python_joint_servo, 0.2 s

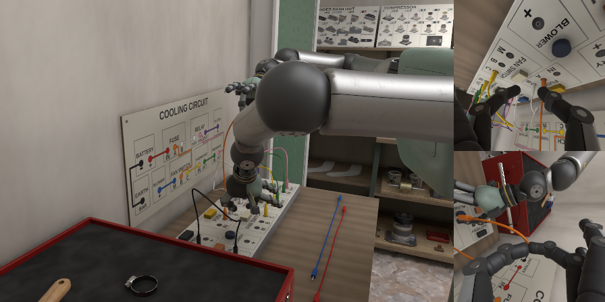R joints 103 83 -95 122 -32 32 81, 506 -184 353, 29 86 -42, 14 39 91, 0, tips 0 -9 129, 23 77 145, 0 5 132, -23 78 145. L joints 97 13 -113 99 -35 1 14, 501 -139 106, 7 -55 -83, 96 27 -10, 24, tips 0 21 145, 23 -101 130, 0 -21 146, -23 -102 129. Torso joints 725. Base. Camera 463 770 544, 8 -95 -29, -100 -9 1
right.servo_j([1.801, 1.450, -1.661, 2.129, -0.550, 0.558, 1.410])
right.gripper.move(0.000)
right.move_thumb(0.000, -0.009, 0.129)
right.move_index(0.023, 0.077, 0.145)
right.move_middle(0.000, 0.005, 0.132)
right.move_ring(-0.023, 0.078, 0.145)
left.servo_j([1.692, 0.234, -1.969, 1.729, -0.604, 0.025, 0.243])
left.gripper.move(0.024)
left.move_thumb(0.000, 0.021, 0.145)
left.move_index(0.023, -0.101, 0.130)
left.move_middle(0.000, -0.021, 0.146)
left.move_ring(-0.023, -0.102, 0.129)
torso.move(0.725)
base.move(0.000, 0.000, 0.000)

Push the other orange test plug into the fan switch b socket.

right.servo_j([1.800, 1.449, -1.662, 2.128, -0.550, 0.558, 1.408])
right.move_thumb(0.000, -0.001, 0.124)
right.move_index(0.023, 0.078, 0.145)
right.move_middle(0.000, -0.011, 0.122)
left.servo_j([1.735, 0.283, -1.935, 1.919, -0.662, -0.133, 0.458])
left.move_thumb(0.000, 0.021, 0.144)
left.move_index(0.023, -0.102, 0.129)
left.move_ring(-0.023, -0.103, 0.129)
